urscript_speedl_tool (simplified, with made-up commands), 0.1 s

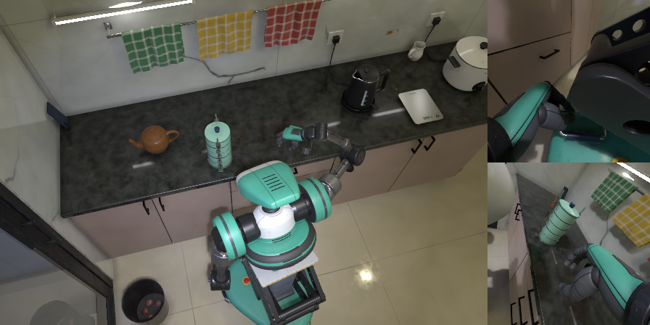R 178 1460 975, -15 99 8, -88 -17 45, 36, tips 15 21 124, 24 72 125, 6 72 125, -10 40 66, -21 39 59. L 8 2215 707, 56 79 -25, -52 10 -85, 0, tips 13 -38 124, 17 -50 125, 6 -45 63, -10 -42 56, -22 -42 51. Base. Camera 2518, -1 85 52, 100 1 0

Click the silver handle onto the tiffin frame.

right: speedl(in_tool([0.000, 0.000, 0.000, 0.00, 0.00, 0.00]), a=5)
right: rq_move(158)
right: set_thumb([0.000, 0.000, 0.000])
right: set_index([0.000, 0.000, 0.000])
right: set_middle([0.000, 0.000, 0.000])
right: set_ring([0.000, 0.000, 0.000])
right: set_little([0.000, 0.000, 0.000])
left: speedl(in_tool([-0.002, 0.004, -0.026, 0.00, 0.00, 0.00]), a=5)
left: rq_move(255)
left: set_thumb([0.000, 0.000, 0.000])
left: set_index([0.000, 0.000, 0.000])
left: set_middle([0.000, 0.000, 0.000])
left: set_ring([0.000, 0.000, 0.000])
left: set_little([0.000, 0.000, 0.000])
set_base([0.000, 0.000, 0.00])
